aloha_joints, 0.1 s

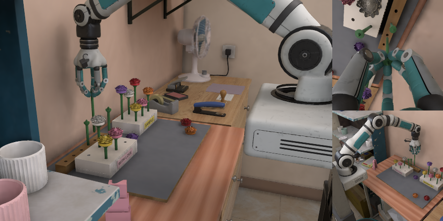R joints 9 47 70 0 62 23, 719 -106 217, 1 0 -100, 85 -53 1, 14, tips 0 -14 146, 14 -4 146, 9 12 146, -9 12 147, -14 -5 146. Torso joints 843. Base. Camera 102 824 521, 33 -89 -32, -94 -35 1
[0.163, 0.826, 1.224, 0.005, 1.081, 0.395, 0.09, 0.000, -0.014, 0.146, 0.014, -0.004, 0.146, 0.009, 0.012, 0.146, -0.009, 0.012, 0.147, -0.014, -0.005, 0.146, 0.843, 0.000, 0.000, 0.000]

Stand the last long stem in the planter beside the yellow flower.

[0.160, 0.765, 1.191, 0.004, 1.176, 0.363, 0.00, 0.000, 0.000, 0.138, -0.007, 0.002, 0.133, -0.004, -0.005, 0.133, 0.004, -0.006, 0.133, 0.005, 0.002, 0.133, 0.843, 0.000, 0.000, 0.000]
